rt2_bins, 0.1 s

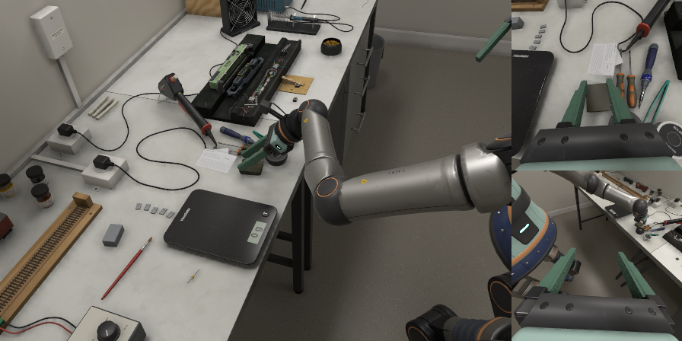R 364 -63 264, -16 84 -52, 98 18 -1, 80. L 593 452 30, 42 61 -67, 82 -57 -1, 36. Camera -225 730 796, 69 -26 -68, -41 -91 -7

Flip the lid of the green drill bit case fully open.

0 128 128 128 128 128 128 0 128 128 127 128 128 128 140
